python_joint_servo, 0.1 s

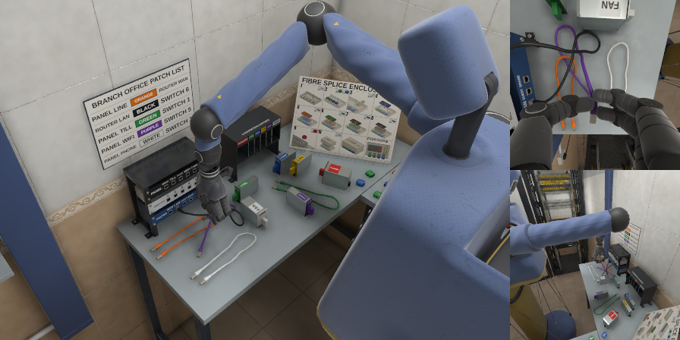R joints 100 12 -115 106 -65 3 5, 662 69 137, -1 1 -100, -100 5 1, 0, tips 0 -13 159, 15 5 160, -15 13 160. Torso joints 889. Base. Camera -125 637 1205, 54 -51 -67, -69 -73 1
arm.servo_j([1.740, 0.212, -2.008, 1.847, -1.138, 0.057, 0.086])
arm.gripper.move(0.000)
arm.move_thumb(0.000, -0.013, 0.159)
arm.move_index(0.015, 0.005, 0.160)
arm.move_middle(-0.015, 0.013, 0.160)
torso.move(0.889)
base.move(0.000, 0.000, 0.000)

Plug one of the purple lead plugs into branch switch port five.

arm.servo_j([1.744, 0.230, -1.988, 1.847, -1.166, 0.064, 0.305])
arm.move_thumb(0.000, 0.002, 0.149)
arm.move_index(0.015, -0.006, 0.153)
arm.move_middle(-0.015, 0.000, 0.153)
torso.move(0.888)
